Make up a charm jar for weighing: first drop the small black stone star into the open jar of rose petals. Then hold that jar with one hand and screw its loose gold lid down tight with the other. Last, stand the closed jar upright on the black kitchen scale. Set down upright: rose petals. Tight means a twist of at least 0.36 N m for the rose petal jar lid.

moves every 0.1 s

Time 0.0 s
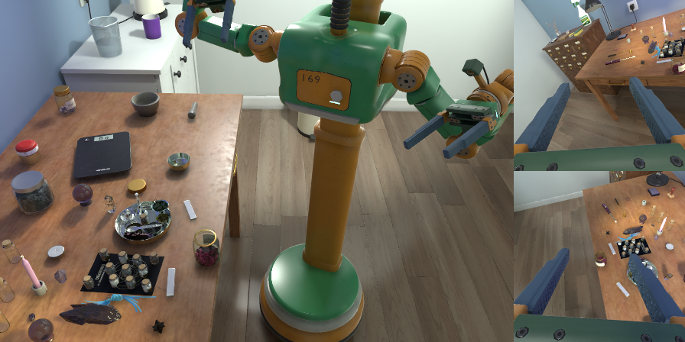C539 R472591474488556418406520528080e457602536 L576612404419523446456537582080e625645458

hold
R500502500 L500501500
R500506500e500505500 L500505500e500505500
R500510501e501510501 L500511501e500511500
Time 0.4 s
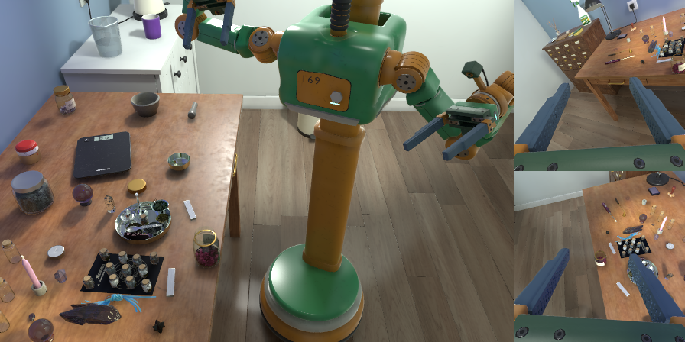C539 R472593474488556418406520528080e457603536 L576614404419523446456538582080e625646458

R500515501e501515502 L500516501e501516500
R501520500e500520500 L501520500e500520500
R501525500e498524497 L501524500e498523502
R500525501e497525495 L500525500e497524503
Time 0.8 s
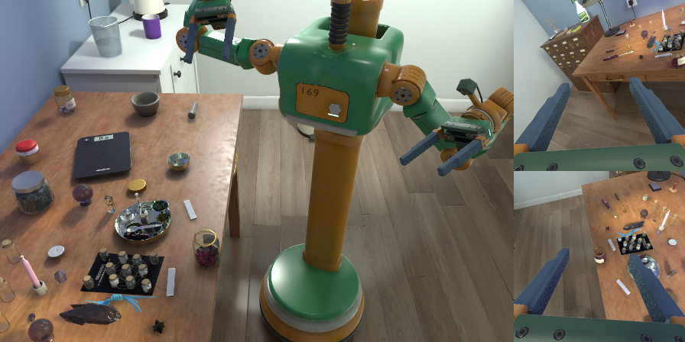C539 R472603474488556418406520528080e457611535 L576623404419523446456537582080e624654458

R500522501e499522497 L500523500e498522501
R500520500e500520500 L500520501e500520500
R500520500e500520501 L500520501e501520500
R501521501e500521501 L500521500e501520500
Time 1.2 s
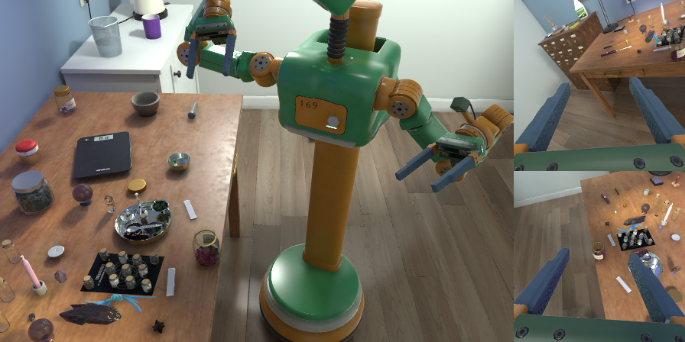C539 R472612474488556418406520528080e456621534 L576633404419523446456538582080e624664459

R501520501e501520502 L501520500e501520499
R500520500e501520501 L501520501e500520499
R500521500e500521500 L500521501e500521500
R500521501e500521500 L500521500e500521500
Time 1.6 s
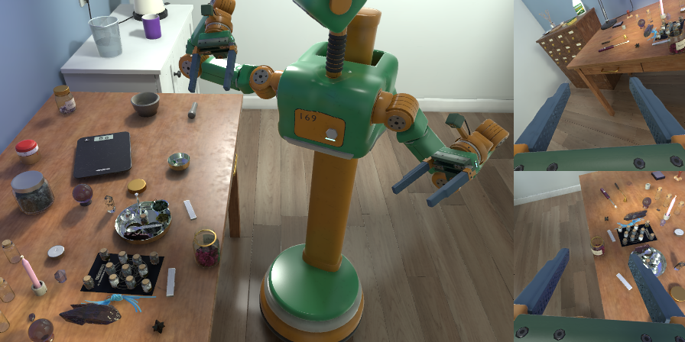C539 R472620474488556418406520528080e456630535 L576641404419523446456538582080e624673459

R500521501e500521500 L500521500e500521500
R500521500e500521500 L500521500e500520500
R500520500e500520500 L500520500e500520500
R501519501e500519500 L501519501e501519500
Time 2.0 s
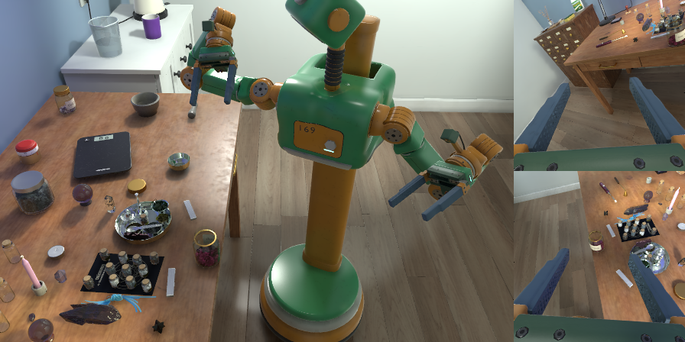C539 R472629474488556418406520528080e456639535 L576650404419523446456538582080e624682459

R501520501e500520500 L501519501e501520500
R500520500e501520501 L500519500e501520499
R500520500e501520501 L500520500e500520499
R500520501e500520501 L500521500e500520500
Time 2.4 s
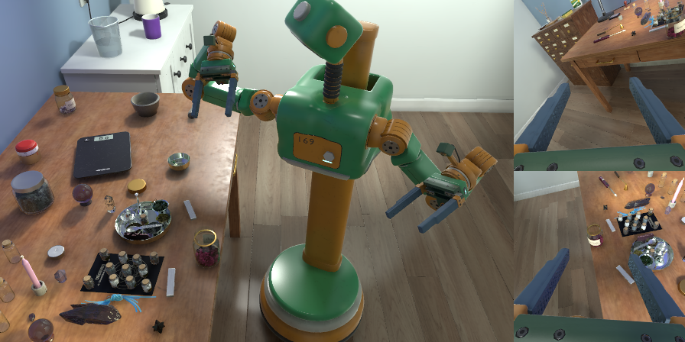C539 R472639474488556418406520528080e456648535 L576660404419523446456537582080e624691458

R500518501e501518503 L500518501e502518499
R500513500e503513506 L500513501e504514496
R501507500e502507504 L501507500e502508497
L501502500
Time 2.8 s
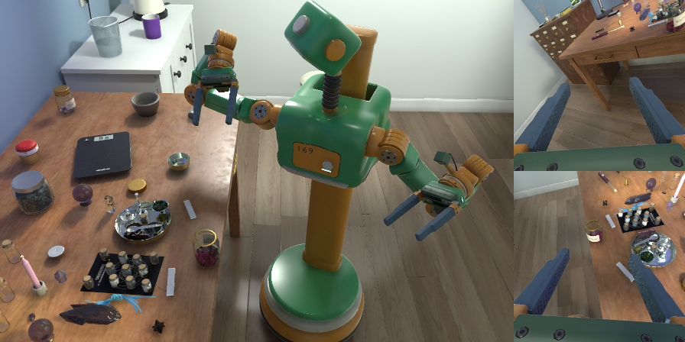C539 R472644474488557418406520528080e457654536 L576664404419523446456537582080e625697457

hold
hold
hold
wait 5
R498503493500500501465 L494502499
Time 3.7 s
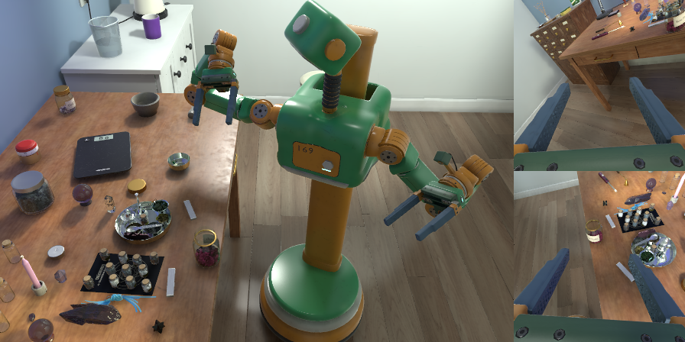C539 R472644474488556418406520528080e457654536 L576664404419523446456537582080e625697458

R496506483499500501500e497505494 L485504496501501500500
R493511471499500501500e496507491 L474506491503503501500
R491514460499500502500 L464508487504505502500
R490516454498500503500e499501497 L457510487505505502500
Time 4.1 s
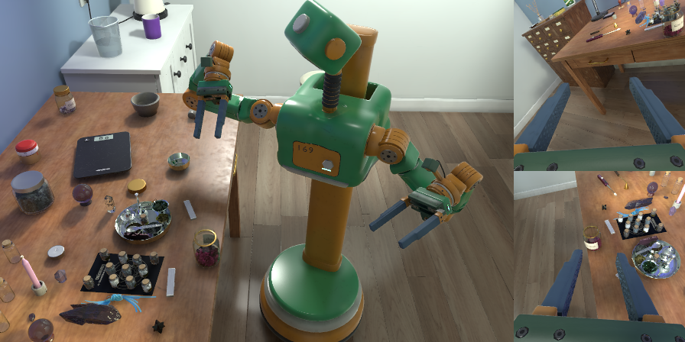C539 R469648462487556418406518527045e456655534 L565667401417524450459534585080e625696455

R489517452497500504500e511480516 L454511490505505501500
R489517451497500504500e518460519 L452510495505505501500
R486517449497501503500e516452503 L452509500505505502500
R489517449497500503500e505460478 L451509505505505503500
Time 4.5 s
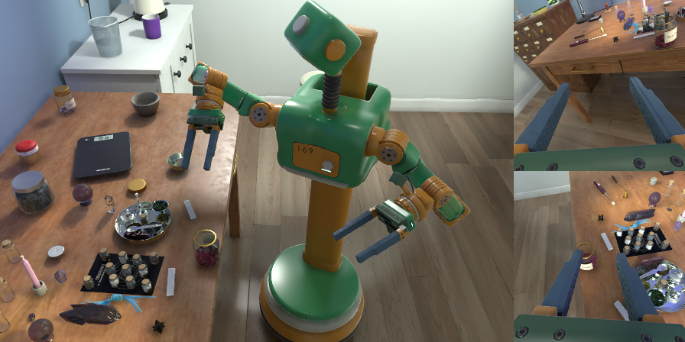C539 R463657441483554417405513528045e462640537 L544671398413527459465526590080e624691445

R490517449496500503500e499470465 L451510509505505502500
R489517450496500503500 L451510514505506502500
R489517451497500503500 L452509517505506502500
R490516451497499504500 L452508517505506502500
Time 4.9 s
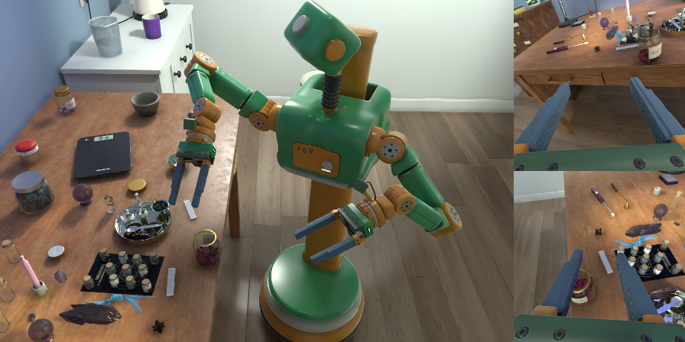C539 R458665419480550416405510528045e462627519 L522676402409527468471517594080e614692435

R490517451497499504500 L452509517505506502500
R489517451497500503500 L451510518505506502500
R489516451497500503500 L452509519505506502500
R489517451497500503500 L453509519505506502500
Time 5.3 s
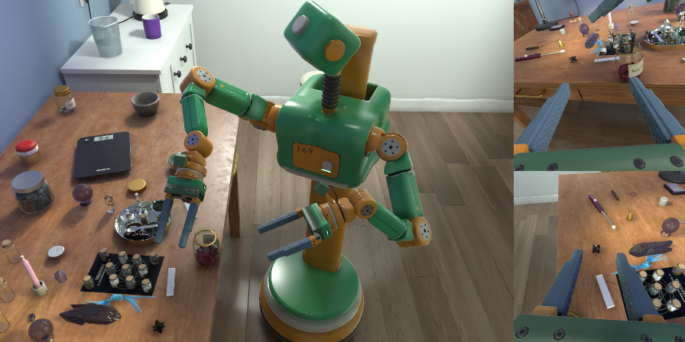C539 R453673397478547415404505527045e463629497 L501680409407527477479509597080e595697432

R490516452497500503500e505527454 L455509519505505502500
R492514457497500503500 L460507518504505502500
R493512464497500502500 L467506516504504501500
R493510475498501502500 L477504512503503501500e481501503
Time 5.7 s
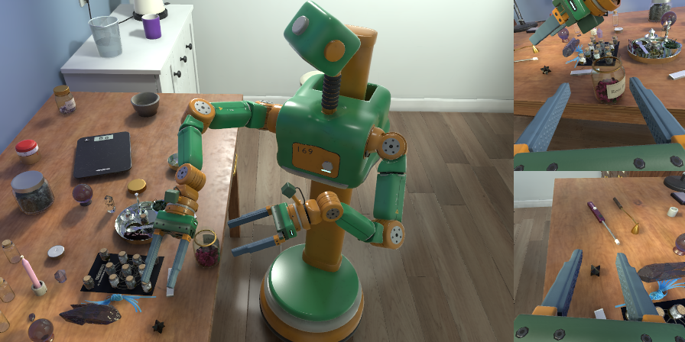C539 R449679380477544413404502527045e463644482 L485683415405527485485502599080e579699433

R496506478 L486502509e491497504
R498504478 L495500505e497495505
Le501496505
L501500500500501500500e502496504
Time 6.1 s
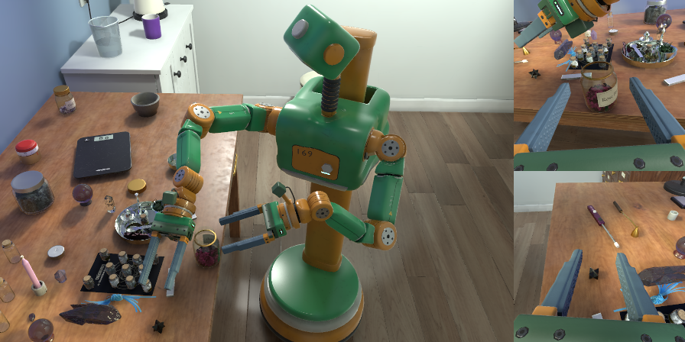C539 R448679379478541412403503525045e463646482 L479684418404526487487500599080e577700433

Le502496504
Le502496504
Le502496505
Le502496505
Le502496504
Le502496504
Le502496504
Le502496504
L502500500e502496504
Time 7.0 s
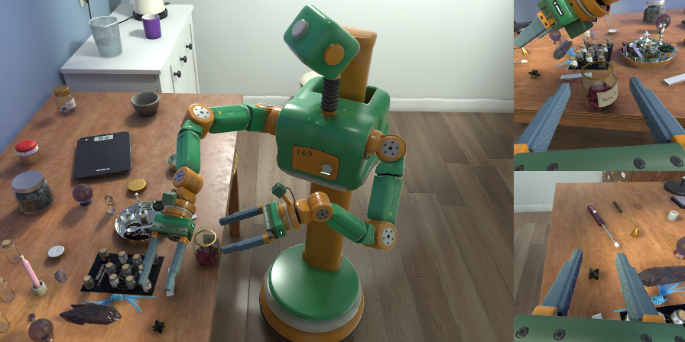C539 R448679379478541412403503525045e463646482 L479684418404526488487500599080e577700433

Le502496505
Le502496505
Le502496504
Le502495504
Le501496504
Le501496505
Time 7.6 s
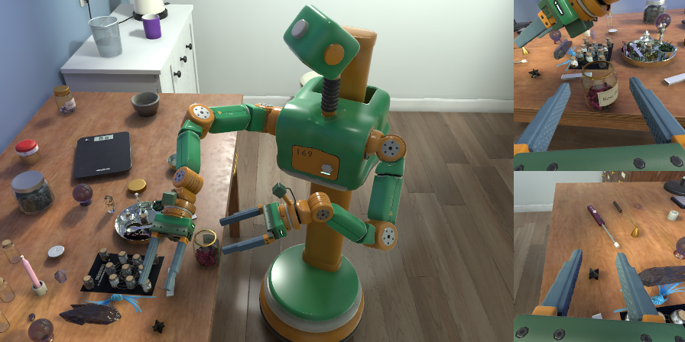C539 R448679379478541412403503525045e463646482 L480684418404526488487500599080e577700433

Le501496504
Le502495504
R501498504500500500500 L498502500
R500496510 L492505499
R499493519 L484510499
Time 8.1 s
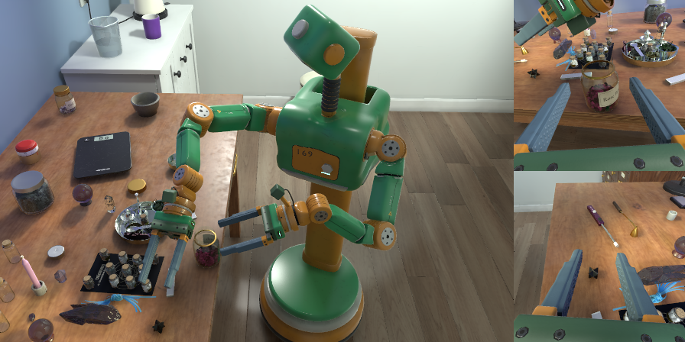C539 R448679380478541412403503525045e462645484 L479685418404526488487500599080e576700433

R498489530501501500500 L477516498
R497485539502501501500 L476517498
R497484544 L481514498
R496484546502500500500e494489542 L487509499
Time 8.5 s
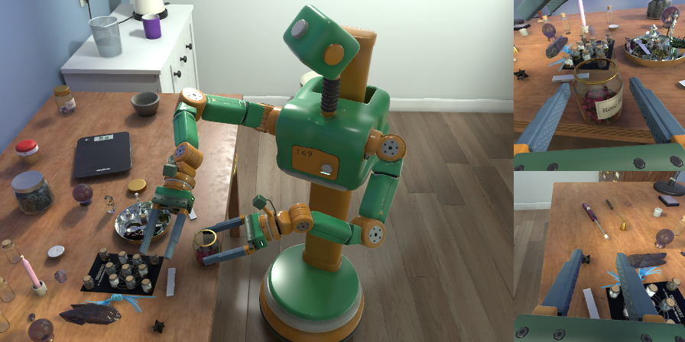C539 R446672396477542412404502526045e456642499 L468692416404526488488500599080e569699435

R496483546502501500500 L491506499
R496483546502501500500 L495504499500500500460
R496484546503501500500 L499502500500500500460
R496484545 L500500501500499500460
